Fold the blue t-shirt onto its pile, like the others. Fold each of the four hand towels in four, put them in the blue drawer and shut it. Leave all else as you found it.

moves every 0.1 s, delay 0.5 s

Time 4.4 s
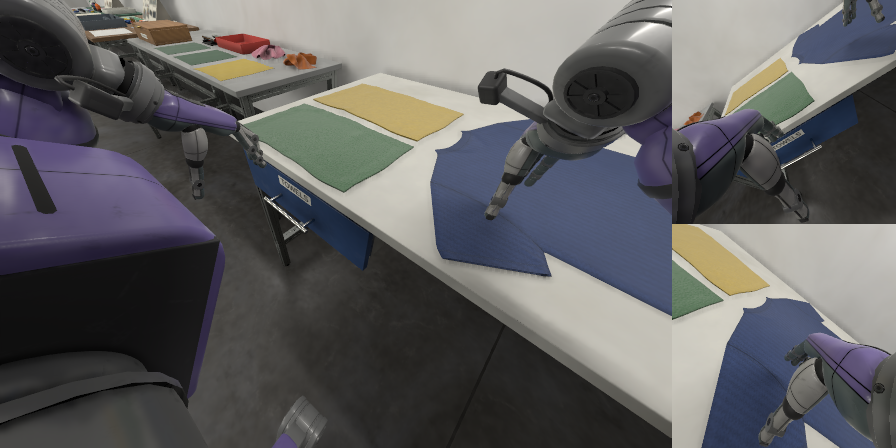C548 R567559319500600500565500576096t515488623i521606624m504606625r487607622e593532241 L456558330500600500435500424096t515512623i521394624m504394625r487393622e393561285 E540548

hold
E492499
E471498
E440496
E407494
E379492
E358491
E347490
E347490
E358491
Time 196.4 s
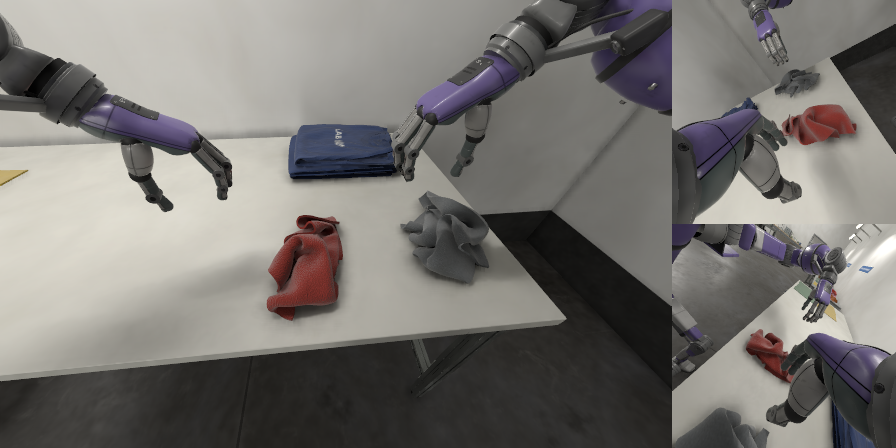C543 R537543326500600500400500490059t515509625i521584626m504584625r487585621e606518279 L447551319500600500410500457060t515491624i521416625m504415625r487414622e385529255 E494543

R506503497500508500500i500501500 L524506510503483498500t500497500i500503500m500504500r500503500
R507503497500508500500i500499500m500499500 L524506510503483498500t500497500i500503500m500502500
R507503498500509500500i501500500m499500500r500499500 L524506510503483498500t500502500m500501500r500502500e512497516
R506503498500509500500t500505500i500497500m500499500 L524506510504483498500t500499500r500502500e515495518
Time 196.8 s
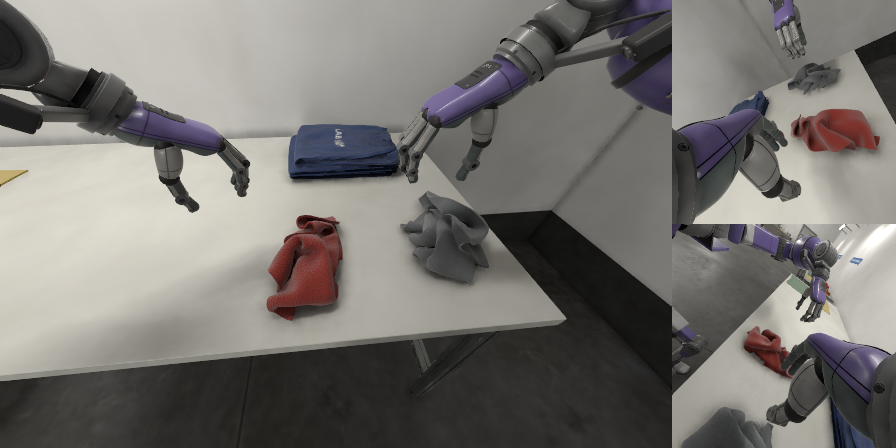C543 R540544324500600500400500502058t515510624i521584626m504583625r487584621e609519275 L456553323501600504422503437056t515488624i521418625m504417625r487417622e387529258 E494543

R506503497500508500500t500501500i500499500m500499500 L524506510504483498500t500494500i500504500m500502500r500503500
R507503497500509500500t500504500i500498500m500498500 L524506510503483498500t500501500i500501500m500501500
R506503497500509500500t500499500i500500499m501500500r500499500 L524506511503482498500t500496500i500503500m500502500r500503500
R507503497500509500500i500499500m500499500 L524506511503482498500t500501500i500501500m500502500
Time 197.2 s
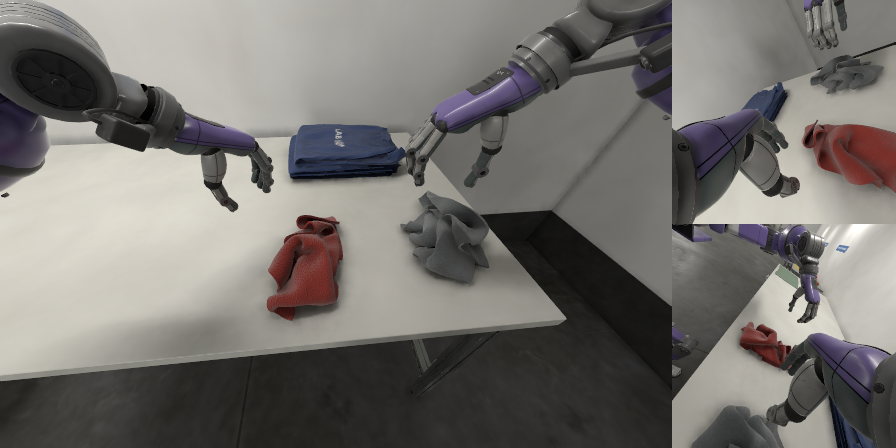C543 R542546323500600500401500515058t515510624i521583626m504583625r487584621e613520271 L467556328502600508441508420047t515483624i521422625m504420625r487420622e391529264 E494543

R507503497500509500500t500499500r500499500 L524506510503483499500t500498500m501500500r500503500
R506503498500508500500 L524506510503483499500t500492499i500505499m500502500
R506503498500508500500t500501500r500499500 L525506511503482498500t500498500i500502500m500504500r500503500
R507504497500509500500m500499500 L525506511503482498500e536499522
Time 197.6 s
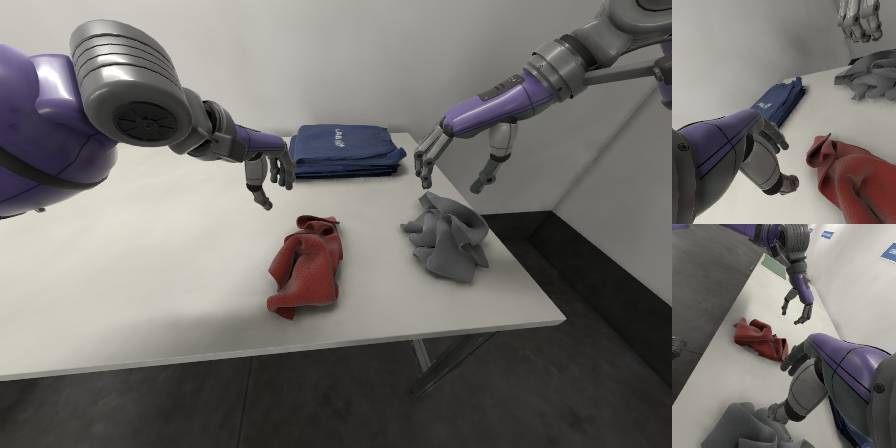C543 R545547322500600500404500528053t515513625i521581625m504582625r487583621e616521266 L477558333502599513464513408044t515482624i521424625m504421625r487423622e399528273 E494543

R507503497500509500500r500499500 L523507510503484499500t500501500m500499500e535500519
R506503497500509500500i500499500 L516510507503490499500t500502500m500502500e522503511
R506503497500508500500r500499500 L508514504t500501500
R506503497500509500500t500505500i500497500m500499500 L504517503
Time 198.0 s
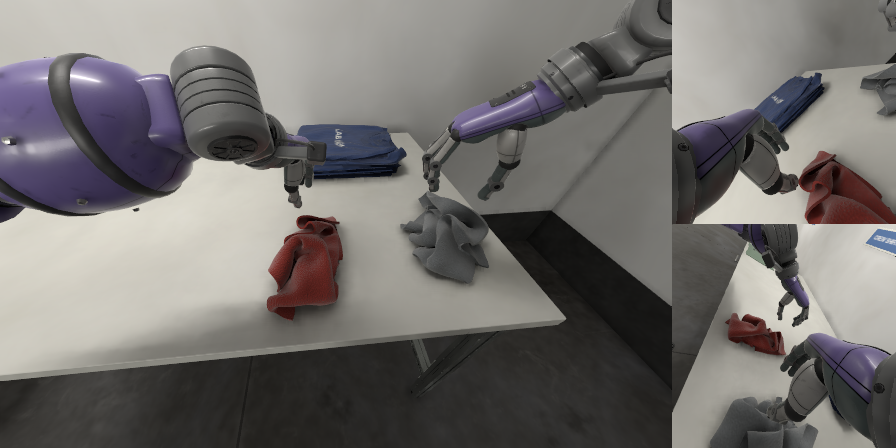C543 R548548321500600500408500540054t515513625i521581626m504581625r487582621e618522262 L488561337501598518489518402035t515476624i521428625m504424625r487426622e412529283 E494543

R506503497500509500500t500500499i500499500m500499500r500499500 L504517503
R507503498500509500500t500504500i500497500m500498500 L504517503
R506502498500508500500t500499500i500501500m500499500 L503515503
R504501498 L502510502
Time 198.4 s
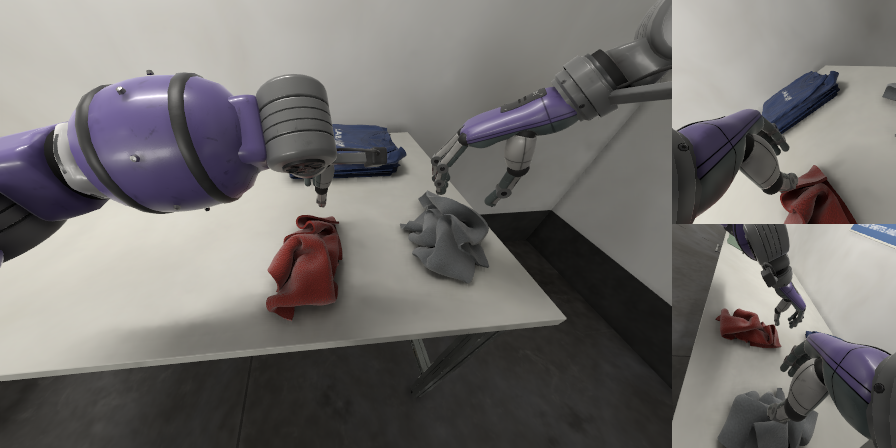C543 R551550320500600500415500552052t515513625i521580626m504581625r487581621e620523258 L494565341499598521505521402036t515478624i521427625m504426625r487427622e422531289 E494543

R501501499t500498500i500501500
hold
hold
L500504500
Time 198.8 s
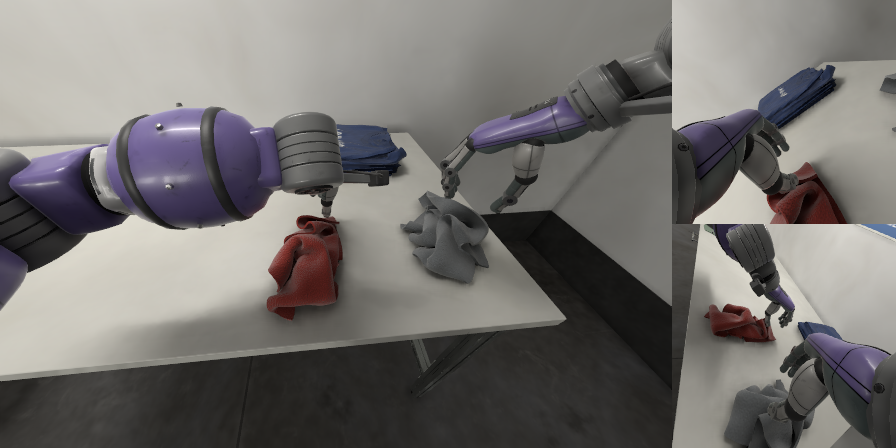C543 R553551319500600500422500563047t515516624i521578626m504579625r487580621e622524254 L496572342499598521505521402036t515478624i521427625m504427625r487427622e424535289 E494543

L500508500
L500511500
L500511500
L500511500
L500510501e501502500
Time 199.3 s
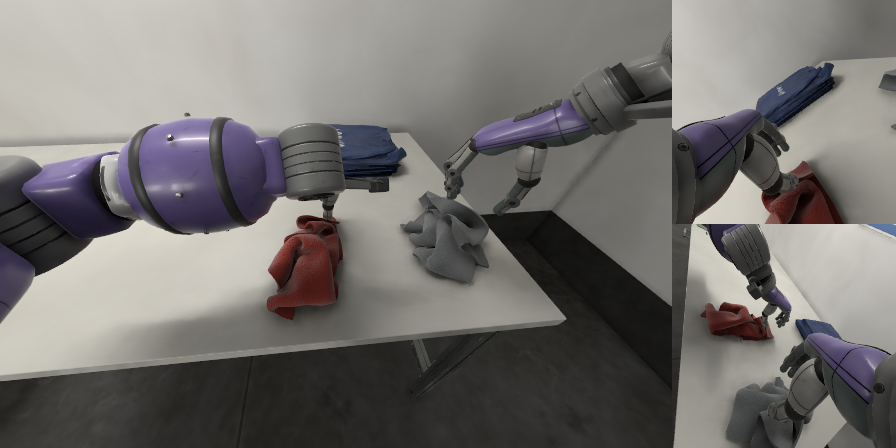C543 R554551319500600500423500563050t515514624i521579626m504579625r487580621e622525254 L496573342499598521504521402036t515478624i521427625m504427625r487427622e424536289 E494543

L500511501
L500510501
R500500500 L500506500
L500502500
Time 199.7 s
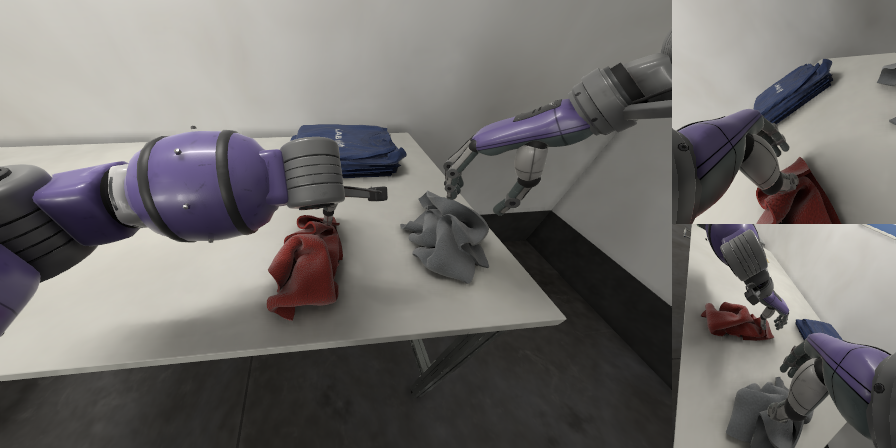C543 R554551319500600500423500563050t515514624i521579626m504579625r487580621e622524254 L496578342499598521504521402036t515478624i521427625m504427625r487427622e424538289 E494543

hold
Lt500499500i500501500r500504500
Lt500493499i500504499m500501500r500505500
Lt500499500i500501500m500500501r500503500
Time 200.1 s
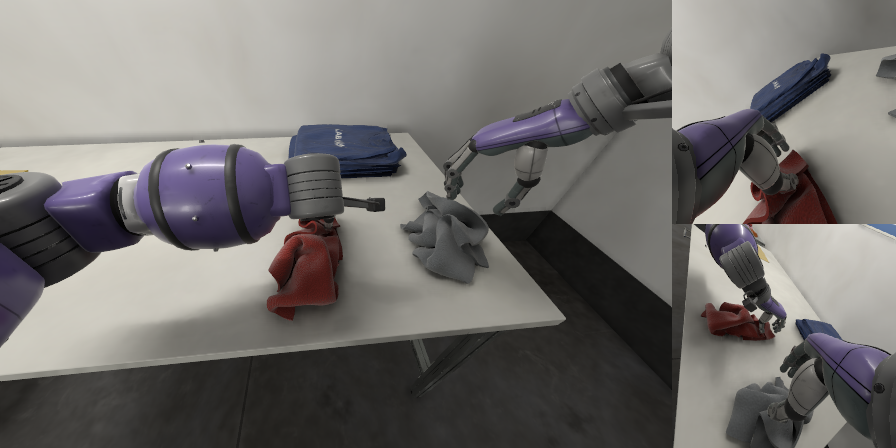C543 R554551319500600500423500563050t515514624i521579626m504579625r487580621e622525254 L496582343499598521504521402036t515478624i521427625m504427625r487427622e424540289 E494543

Lt500493499i500504500m500502500r500503500
Lt500502501i500500501r500498500
Lt500497500i500502500r500502500
L500500501t500501501i500501500m500502500r501500500
Lt500498500i500503500m500501500r500504500
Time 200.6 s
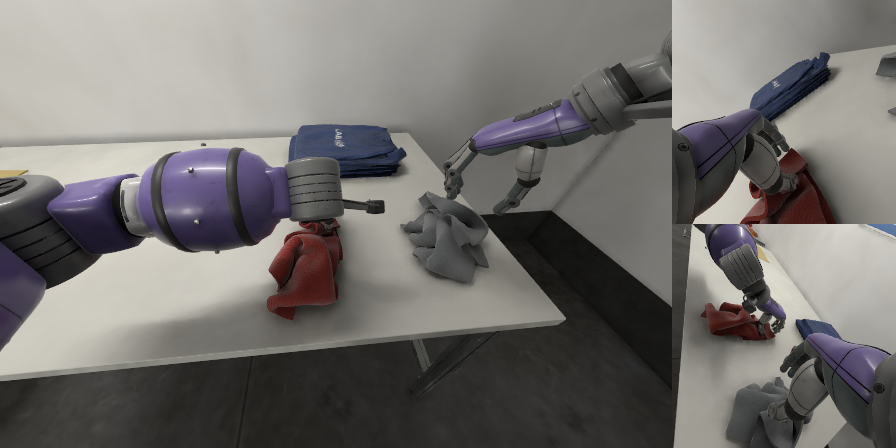C543 R554551319500600500423500563050t515514624i521579626m504579625r487580621e622525254 L496582343499598521504521402032t515475624i521430625m504428625r487431622e424540289 E494543

L500501501t500493499i500505499m500502500r500504500
L500501501t500498500i500502500m500504500r500501500
Lt500496499i500502499m500502500r500503500
Lt500502500i500499500m500501500r500499500
Lt500499500i500501500r500502500
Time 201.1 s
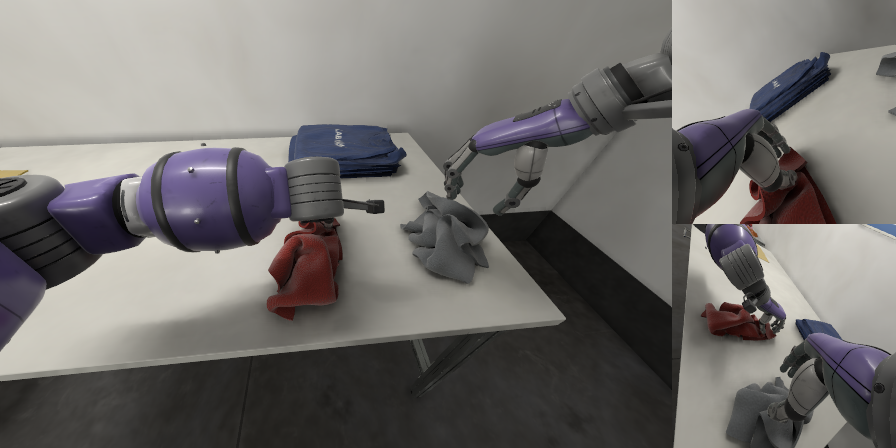C543 R554551319500600500423500563050t515514624i521579626m504579625r487580621e622525254 L496582343499598521504521402027t515474624i521432625m504430625r488433622e424540289 E494543

L500500501t500495499i500503500m500502500r500503500
Lt500500501i500502500m500504500r500501500
Lt500496500m500502500r500502500
Lt500502501m500501500
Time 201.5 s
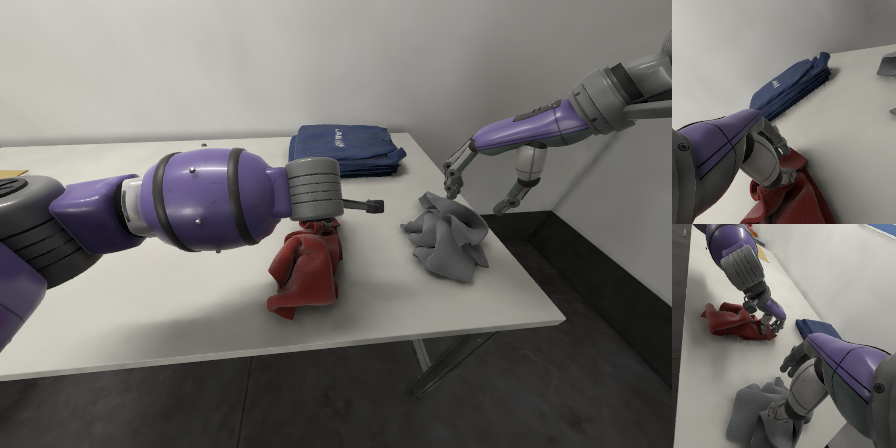C543 R554551319500600500423500563050t515514624i521579626m504579625r487580621e622525254 L496582343499598521504521402020t515469624i521435625m504433625r487436622e424540289 E494543

Lt500499500r500503500
L500500501t500494498i500503499m500503499r500503500
Lt500501500i500500501m500501500r500501500
Lt500495499i500502500m500501500r500501500
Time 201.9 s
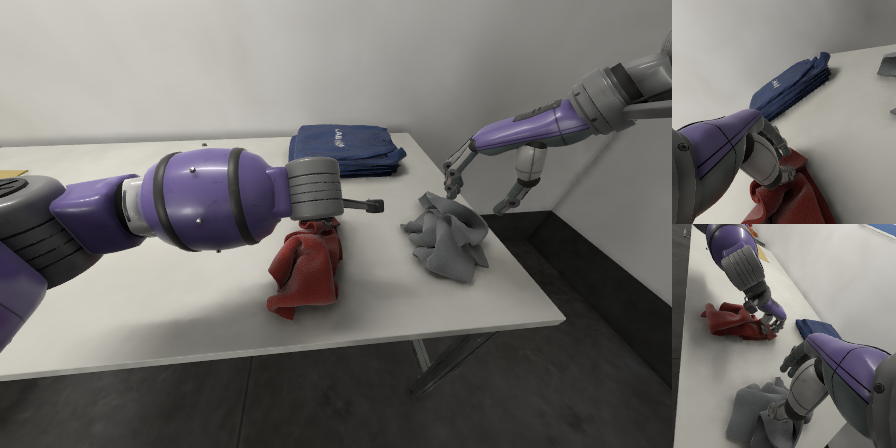C543 R554551319500600500423500563050t515514624i521579626m504579625r487580621e622525254 L496582343499598521504521402017t515468624i521437625m504435625r487437622e424540289 E494543

Lt501491497i500504499m500502499
Lt501485495i499508497m500504498r500501500
L500501500r500501500
L500501501
Lm500501500r500501500
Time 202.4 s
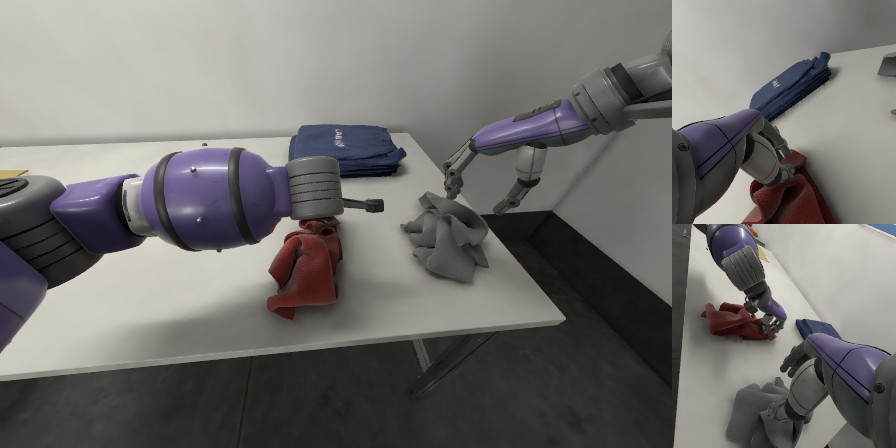C543 R554551319500600500423500563050t515514624i521579626m504579625r487580621e622525254 L496582344499598521504521402013t515466624i521438625m504437625r487440622e424540289 E494543

L500500501
Li500503499m500501500
L500500501r500501500
Lt501496499m500501500
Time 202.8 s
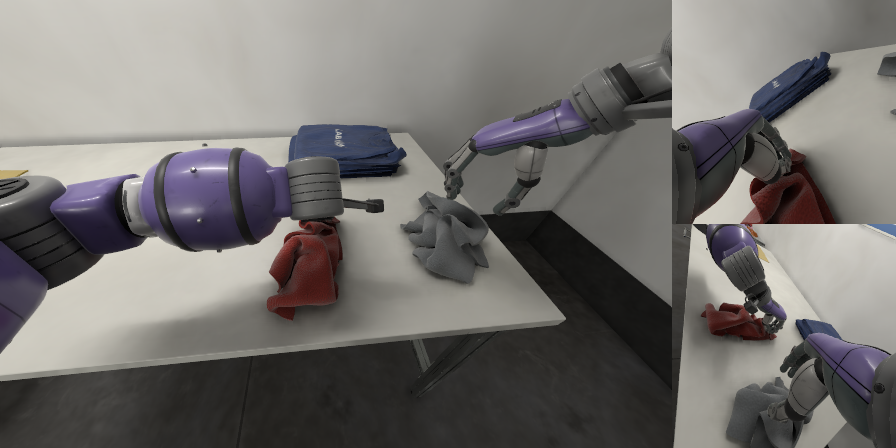C543 R554551319500600500423500563050t515514624i521579626m504579625r487580621e622525254 L496583344499598521504521402000t516454620i520443623m504441623r487441622e424540289 E494543

Li500504499
hold
Lt501496499m500501500r500501500
Li500505499m500502500
hold
Lt501495498r500501500
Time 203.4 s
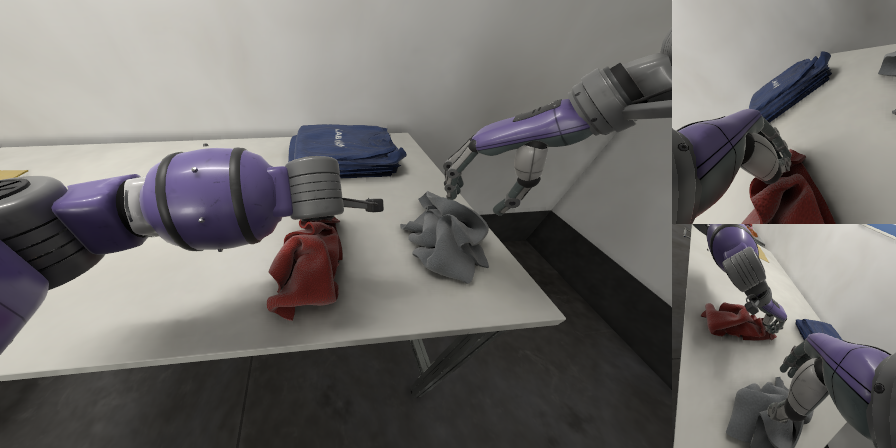C543 R554551319500600500423500563050t515514624i521579626m504579625r487580621e622525254 L496583344499598521504521402000t516453620i520443624m504442623r487443622e424540289 E494543

Lt501494498i500506498m500501500
Lm500501500r500501500
L500499501r500501500
L500494501m500501500r500501500
L499489502t501494498m500501500r500501500
L499486502r500501500
L499486502i499507498m500501500
L499486502r500501500
L499486503t501493497m500501500e500489501
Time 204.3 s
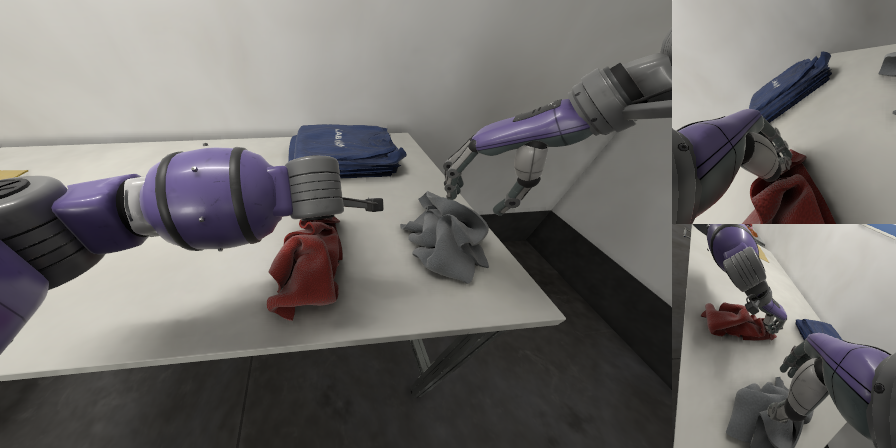C543 R554551319500600500423500563050t515514624i521579626m504579625r487580621e622524254 L496582345499598521504521402000t516453621i521443624m504444623r487445622e424540289 E494543

L498486503t499507503i500499501m500499502r500502500
L499486502t499505503i500502501m500502502r500505500
L499486502t500504503i500503501m500503501r500503500
L499485502t500500501i500505500m500505500
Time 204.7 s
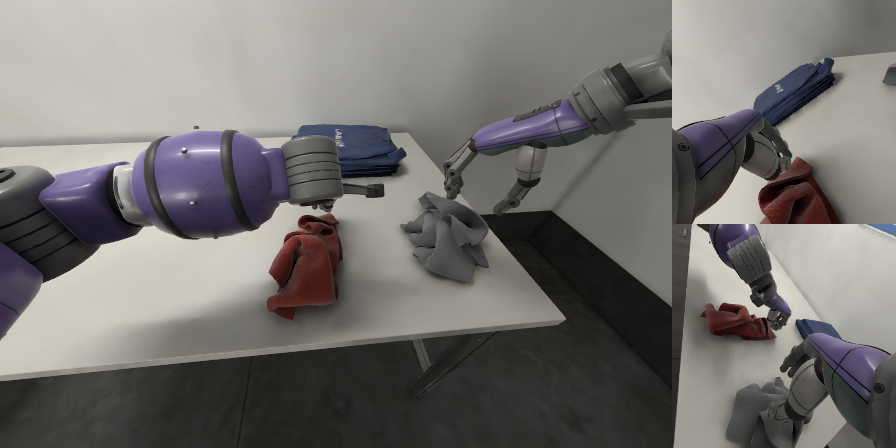C543 R554551319500600500423500563050t515514624i521579626m504579625r487580621e622525254 L496576345499598521504521402000t516453621i521443624m504445624r487446622e424537289 E494543

L499485503i500503500m500501500
L499490502t501492497i500506498m500503499
Lt502485494i500509496m500504497
Lt502486495m500504498
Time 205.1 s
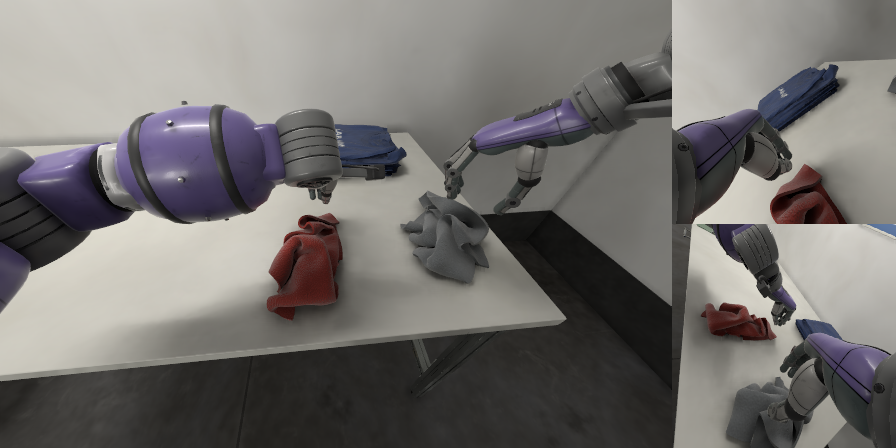C543 R554551319500600500423500563050t515514624i521579626m504579625r487580621e622524254 L495570346499598521504521402000t515458624i521444626m504446626r487450622e424533289 E494543

Lt501492497i500505498m500502499
L500502501498497500500t501496499i499503499m501500500r500498500
L500504502497495499500t500503500i499500500m500498500r500496500
L501505502496494499500t500511500i500494500m500492500r500492500
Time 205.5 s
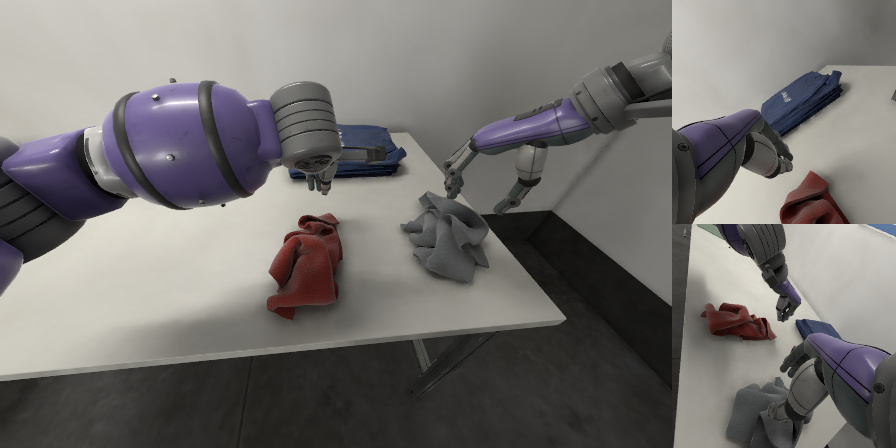C543 R554551319500600500423500563050t515514624i521579626m504579625r487580621e622524254 L495565347499598521504521402000t515455623i521447625m504449624r487450622e424531289 E494543

L500505502496493499500t500506500i500498500m500497500r500497500
L501505501496493499500t500509501i500493500m500493501r500493500
L500505502496494499500t500504501i500497500m500497501r500497500
L500506502496494499500t500507501i500493500m500492501r500492500
L501505502497494499500t500502500i500499500m500498500r500498500
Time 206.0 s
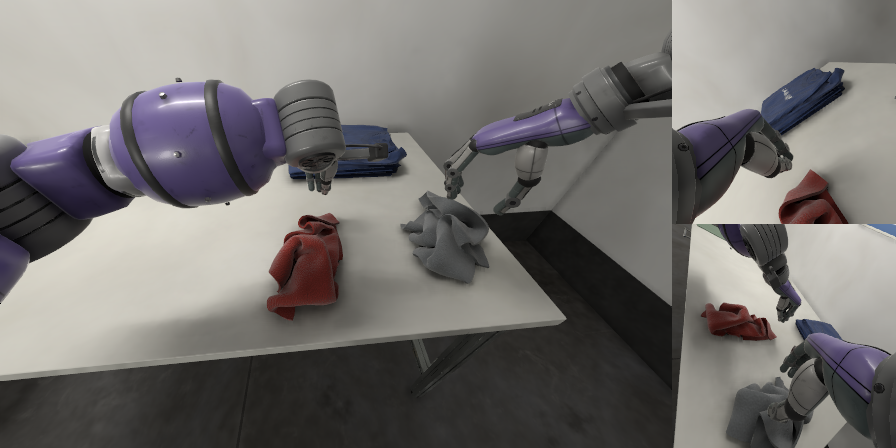C543 R554551319500600500423500563050t515514624i521579626m504579625r487580621e622524254 L495567348499598518509518402000t515457624i521446626m504448625r487447622e426532290 E494543

L501505502497493499500t500506500i500494500m500493500r500493500
L500505502496493499500t500501500i500499500m500499500r500499500
L500505502496494499500t500506500i500494500m500494500r500494500
L500505502496494499500t501502500i500499500m500499500r500499500
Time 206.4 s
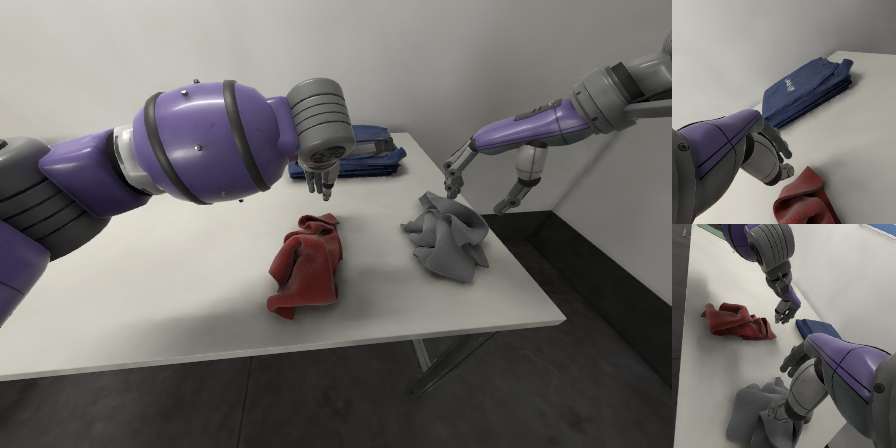C543 R554551319500600500423500563050t515514624i521579626m504579625r487580621e622524254 L495569348499599512519512403010t515466624i521440625m504441626r487440622e430532291 E494543

L501505502496493499500t501507500i500494500m500494500r500494500
L500505502496493499500t500501500i500499500m500499500r500499500
L500505502496494500500t500506500i500494500m500494500r500494500
L500505502497494500500t500501500i500499500m500499500r500499500
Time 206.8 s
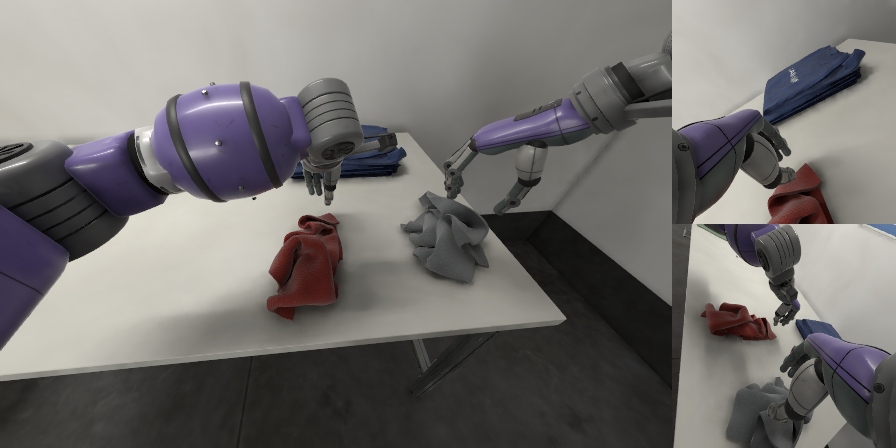C543 R554551319500600500423500563050t515514624i521579626m504579625r487580621e622524254 L495571349500600506529506404020t514470625i521436626m504435626r487435622e433533292 E494543

L500505502497493499500t500507500i500493500m500494500r500494500
L500505502497494499500t500506500m500495500r500495500
L500507501498497499500i500495500
L500509500499499500500e501501500
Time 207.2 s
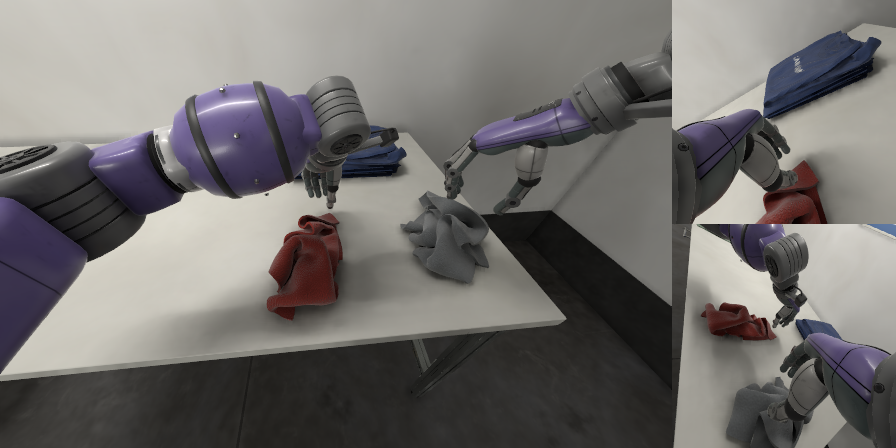C543 R554551319500600500423500563050t515514624i521579626m504579625r487580621e622524254 L495573349501600500538500407029t515475625i521432626m504431626r487431622e437534293 E494543

L500510500
L500509500
L500510500
L500510500
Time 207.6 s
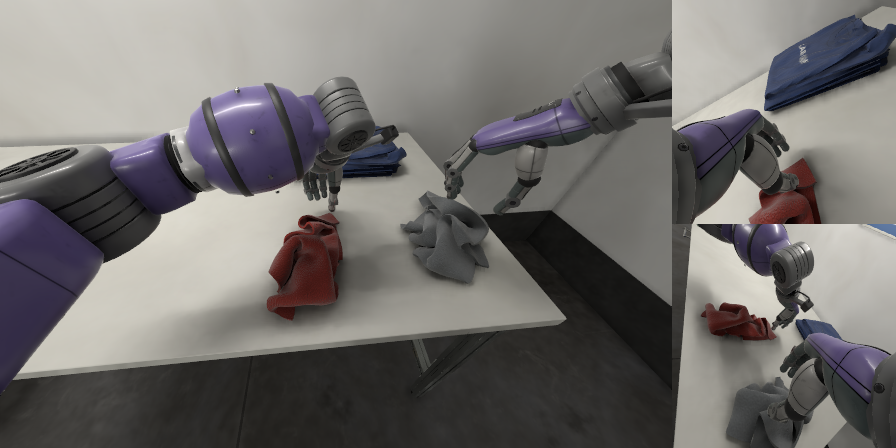C543 R554551319500600500423500563050t515514624i521579626m504579625r487580621e622524254 L496575350502600496545496411039t515480625i521426626m504426626r487426622e439535294 E494543

L500510500
L500509500
L500509500
L500510500
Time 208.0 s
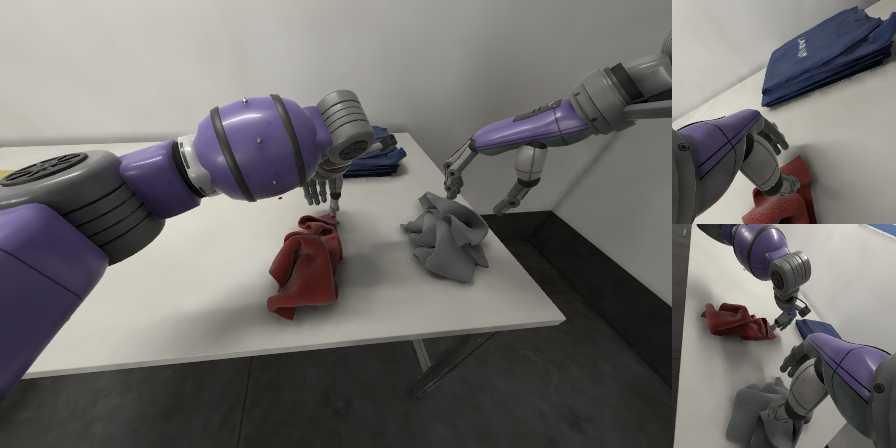C543 R554551319500600500423500563050t515514624i521579626m504579625r487580621e622525254 L496580350502600495546495411044t515483625i521424626m504424626r487424622e440537294 E494543

L500510500
L500509500
L500506500
hold
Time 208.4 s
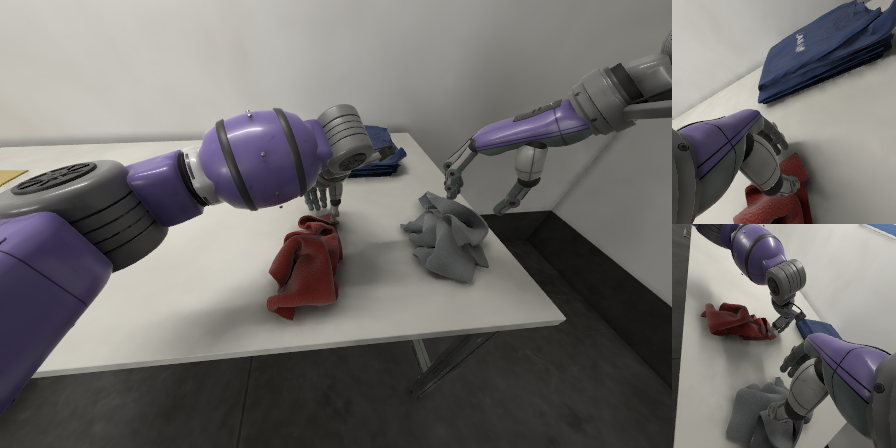C543 R554551319500600500423500563050t515514624i521579626m504579625r487580621e622525254 L496583350502600495546495411044t515483625i521424626m504424626r487424622e440539294 E494543

L500502500
hold
Lt500498500i500501500m500501500r500502500
Lt501497500i500502500m500502500
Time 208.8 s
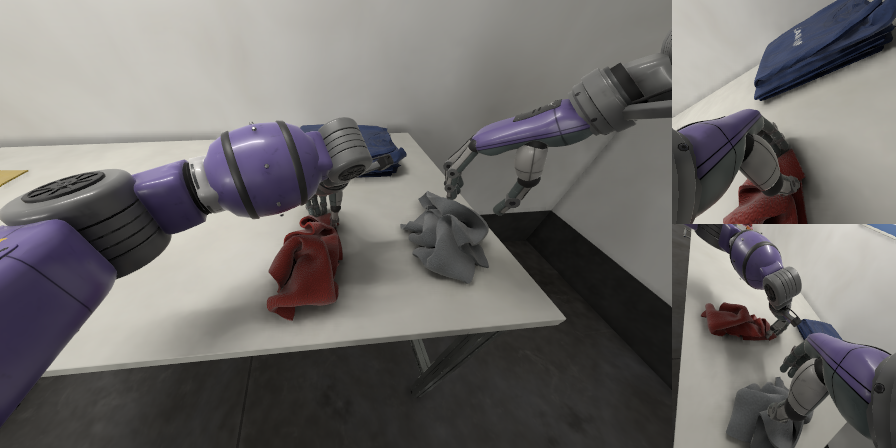C543 R554551319500600500423500563050t515514624i521579626m504579625r487580621e622525254 L496587350502600495546495411044t515483625i521424626m504424626r487424622e440541293 E494543

L499502501t501495500i500503500m500504500r500503500
Lt501494499m500502499r500506500
Lt501487498i500507499m500503499
Lt501481496i499510498m500505498r500505500
Lt501482496i499510498m500505499
Lt501486497i499509498m500505499r500503500
L500501501t501492498i500506499m500505500r500504500
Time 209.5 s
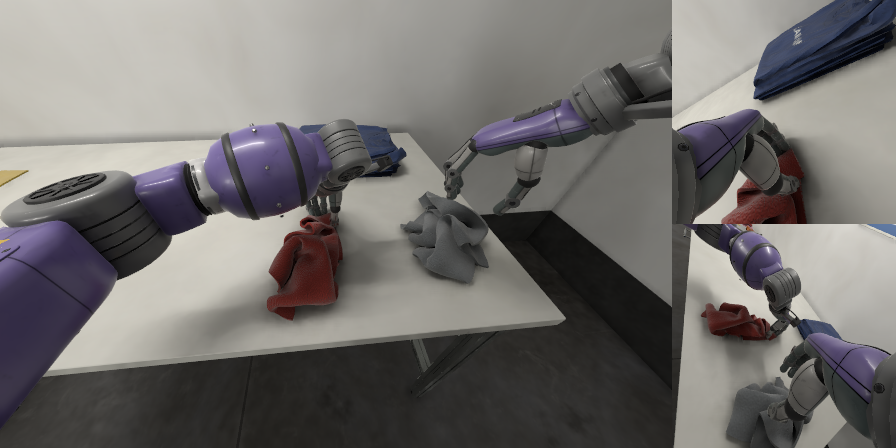C543 R554551319500600500423500563050t515514624i521579626m504579625r487580621e622525254 L496588350502600495546495411038t515480624i521426626m504427626r487427622e440541293 E494543

Lt501494499r500504500
Lt501496499m500503500r500504500
Lt501497500m500502500r500504500
Li500504500m500502500
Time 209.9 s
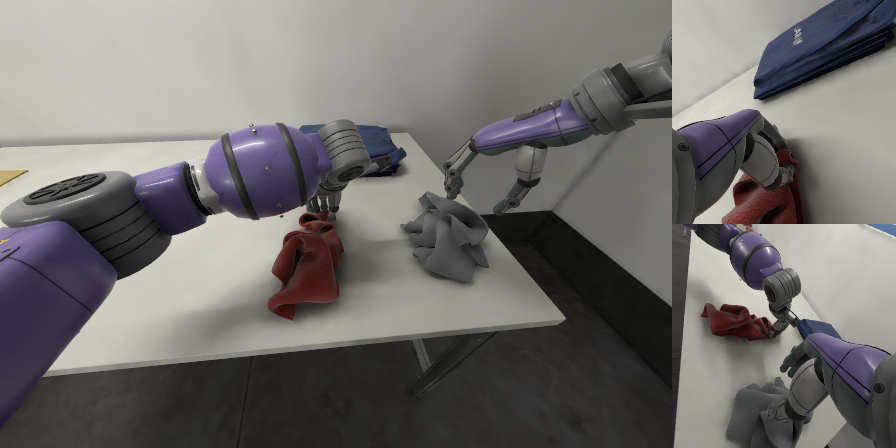C543 R554551319500600500423500563050t515514624i521579626m504579625r487580621e622525254 L495588350502600495546495411015t516464621i520435624m504432624r487432622e440541293 E494543

L499501501t501495499i500505499m500502500
Lt501489497i500508498m500504499r500502500
Lt501490497r500503500
Lt501489496m500504499
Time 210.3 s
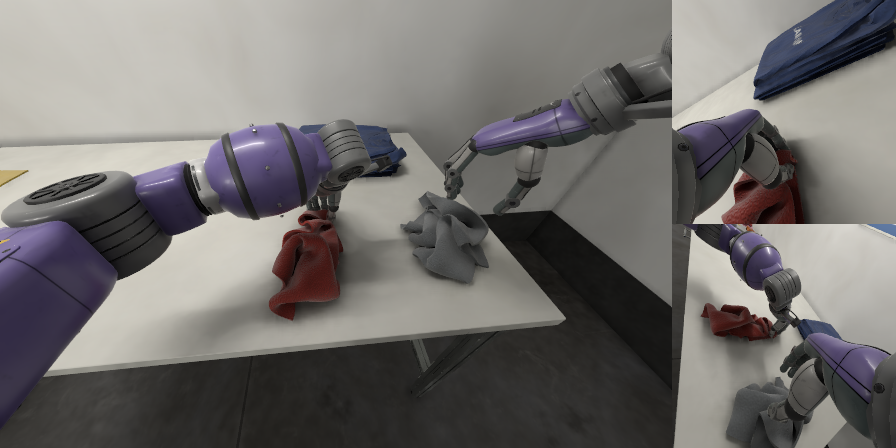C543 R554551319500600500423500563050t515514624i521579626m504579625r487580621e622525254 L495588351502600495546495411012t516464622i521437624m504436624r487437622e440541293 E494543

L500502501t501488496i500508498m500504499
Lt501487496
Li500509498
L499502501t501486495m500504499r500502499
Li499509497
L499502501i499510497
Lr500502500
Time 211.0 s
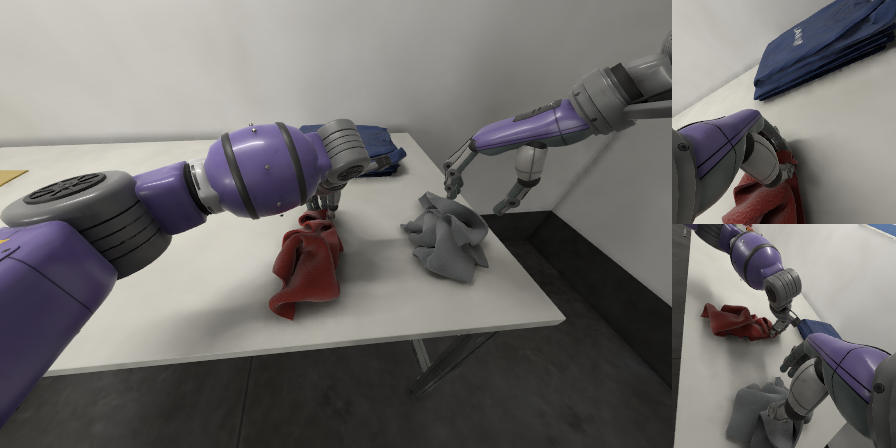C543 R554551319500600500423500563050t515514624i521579626m504579625r487580621e622525254 L495588351502600495546495411009t515463623i521439625m504439624r487441622e440541293 E494543

hold
L499502501t502485495m501504499
hold
Lr500502500
Li500510497m500504499
hold
hold
Lt502484494m500505498
Lr501502499
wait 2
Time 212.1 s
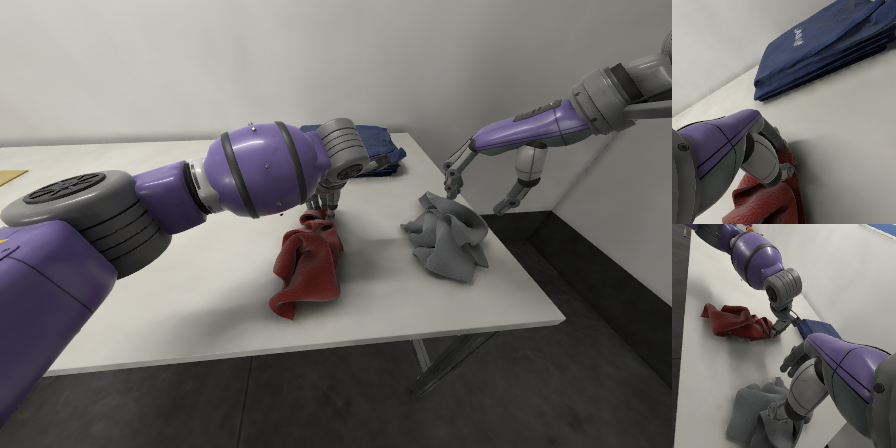C543 R554551319500600500423500563050t515514624i521579626m504579625r487580621e622525254 L495587351502600495546495411008t515464623i522440625m504441624r487443622e440541293 E494543

L499498499
L499493498r500501500
L499489498i499510496
L499488498t502483494
L499488498t502484494i499509497e498490501
L499487498
L498485498r500501500
L498482498t502484494
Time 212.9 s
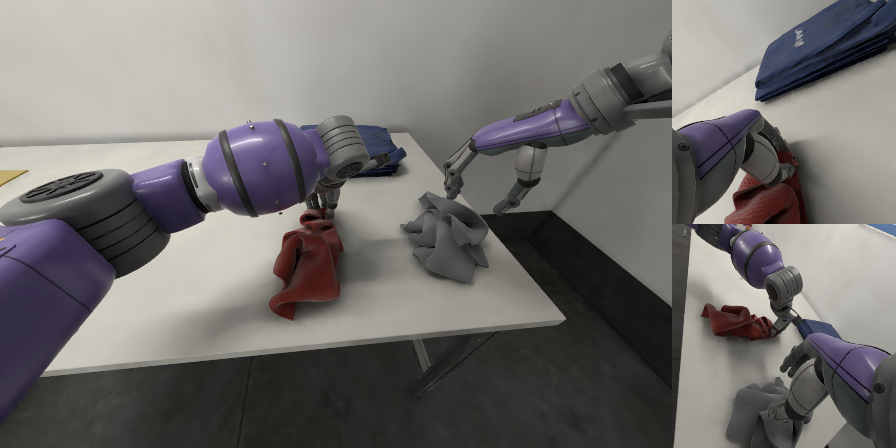C543 R554551319500600500423500563050t515514624i521579626m504579625r487580621e622524254 L495585351502600495546495411006t515463623i522442624m504442624r488444622e439540293 E494543

L498482498
L498481499
L498481499
L498481498
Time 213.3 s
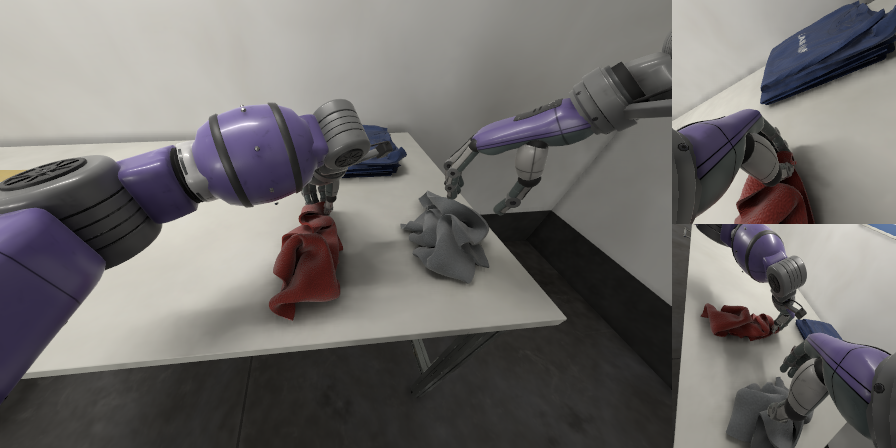C543 R554551318500600500423500563050t515514624i521579626m504579625r487580621e622524254 L494580350502600495546495411006t515463623i521442624m504442624r488444622e438536293 E494543

L498481499
L497481499e498482499
L498482499e497477498
L498483499e497482498
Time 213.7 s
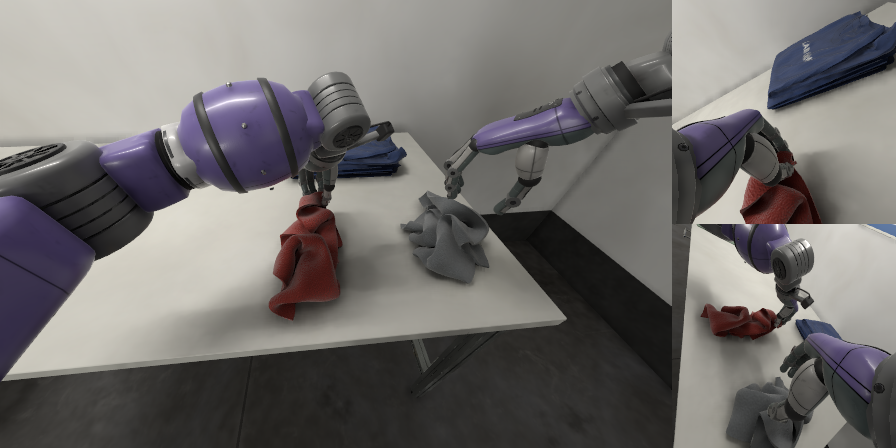C543 R554551318500600500423500563050t515514624i521579626m504579625r487580621e622524254 L493573349502600495546495411006t515463623i521442624m504442624r488445622e437533293 E494543

L498489499
hold
hold
hold
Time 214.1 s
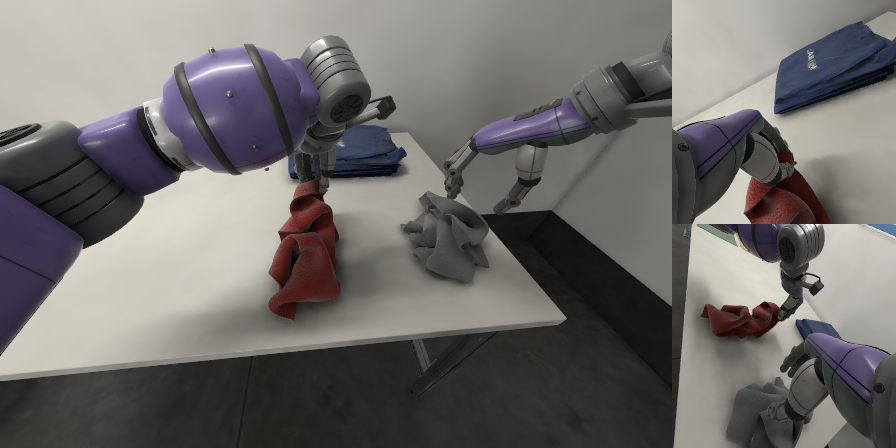C543 R554551319500600500423500563050t515514624i521579626m504579625r487580621e622524254 L492564349502600496546495411006t515463623i521442624m504442624r488445622e437526293 E494543

hold
L500498500
L497487498503502501500
L494476496507504502500
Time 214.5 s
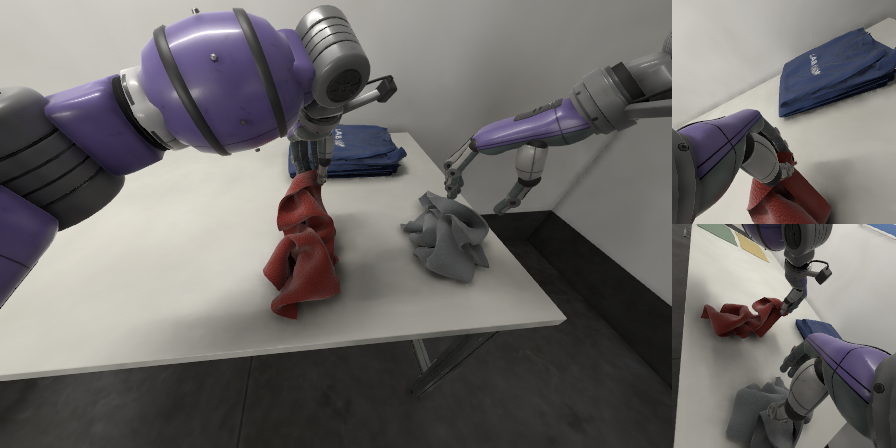C543 R554551318500600500423500563050t515514624i521579626m504579625r487580621e622524254 L492560348502600495546495411006t515463623i521442624m504442624r488445622e436523293 E494543

L492470495508504503500
L491468495508504504500
L492468496508505504500t502484494
L492470496508505503500e488484493
L492470495508504503500e488483492
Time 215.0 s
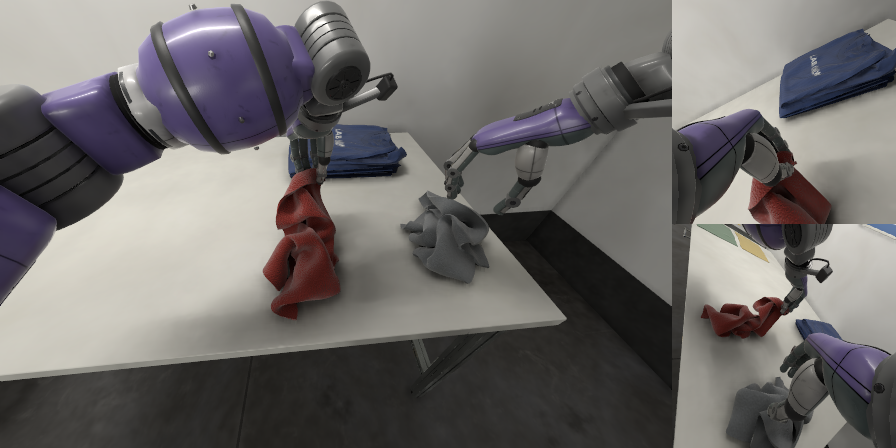C543 R554551319500600500423500563050t515514624i521579626m504579625r487580621e622524254 L491557348501600498544498410006t515463623i521442625m504442624r488445622e434521292 E494543

L491469495509504503500m500505498r500501500e488485492
L492470495508505504500e489486492
L492470496508505504500e488486491
L492469495509505504500
